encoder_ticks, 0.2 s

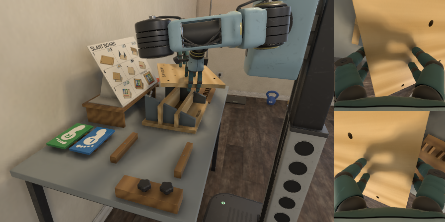R joints 60 60 -57 91 -82 95 -90, 470 -278 220, -15 35 -93, 45 -81 -37, 90, tips 19 -53 131, 19 54 131, -19 54 131, -19 -53 131. L joints 84 27 -94 129 -116 72 43, 339 -41 217, 20 -33 -92, 42 -82 39, 85, tips 19 52 131, 19 -48 132, -19 -49 132, -19 51 131. Torso joints 738. Base. Camera 71 847 499, 36 -83 -42, -92 -40 0
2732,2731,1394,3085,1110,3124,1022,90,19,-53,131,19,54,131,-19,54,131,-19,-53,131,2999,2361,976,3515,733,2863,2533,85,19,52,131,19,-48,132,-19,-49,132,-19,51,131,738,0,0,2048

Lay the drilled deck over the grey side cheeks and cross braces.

2654,2851,1417,3247,1131,2975,1168,75,19,-53,131,19,39,132,-19,34,132,-19,-53,131,3010,2432,961,3486,763,2795,2291,71,19,52,131,19,-33,133,-19,-33,133,-19,51,131,739,0,0,2048
